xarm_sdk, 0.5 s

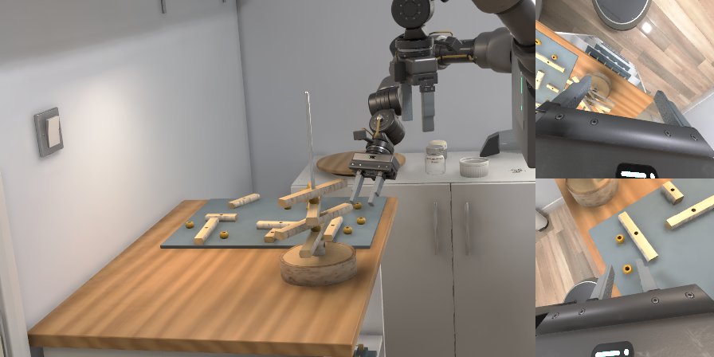R 487 -97 66, 28 65 -70, 92 -38 0, 39. L 341 259 322, 0 0 -100, -34 94 -1, 110. Base. Camera 299 1809 611, 21 -95 -24, -98 -19 -8
right.set_servo_cartesian([487.1, -96.8, 66.0, 179.7, -45.2, 67.6])
right.set_gripper_position(300)
left.set_servo_cartesian([341.4, 259.0, 322.2, -179.7, 0.1, -160.0])
left.set_gripper_position(850)
base.move(0.0, 0.0, 0.0)

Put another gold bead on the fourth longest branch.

right.set_servo_cartesian([488.1, -95.9, 60.3, 179.7, -45.1, 67.3])
left.set_servo_cartesian([341.3, 259.5, 321.7, -179.7, 0.1, -160.0])
